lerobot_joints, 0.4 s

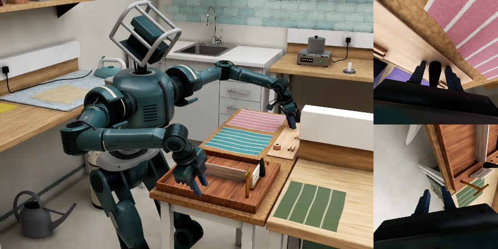R joints 98 55 -91 86 -67 78 -154, 524 -248 1004, 9 43 -90, -10 90 42, 29. L joints 82 96 -89 89 -102 67 -140, 378 649 903, 24 24 -94, -70 71 0, 47. Torso joints 359. Base. Camera 1212 -1123 1642, -60 71 -36, 76 65 0
{"right_j1.pos": 97.8, "right_j2.pos": 55.4, "right_j3.pos": -90.9, "right_j4.pos": 86.3, "right_j5.pos": -66.7, "right_j6.pos": 78.4, "right_j7.pos": -154.5, "right_grip.pos": 26, "left_j1.pos": 82.0, "left_j2.pos": 96.3, "left_j3.pos": -89.3, "left_j4.pos": 88.6, "left_j5.pos": -101.6, "left_j6.pos": 67.4, "left_j7.pos": -139.7, "left_grip.pos": 43, "t1.pos": 359.4, "forward.pos": 0.0, "left.pos": 0.0, "turn_left.pos": 0.0}

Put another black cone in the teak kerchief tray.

{"right_j1.pos": 97.8, "right_j2.pos": 55.4, "right_j3.pos": -90.9, "right_j4.pos": 86.3, "right_j5.pos": -66.7, "right_j6.pos": 78.4, "right_j7.pos": -154.5, "right_grip.pos": 26, "left_j1.pos": 82.0, "left_j2.pos": 96.3, "left_j3.pos": -89.3, "left_j4.pos": 88.5, "left_j5.pos": -101.6, "left_j6.pos": 67.4, "left_j7.pos": -139.7, "left_grip.pos": 4, "t1.pos": 359.4, "forward.pos": -0.1, "left.pos": 0.0, "turn_left.pos": 0.0}
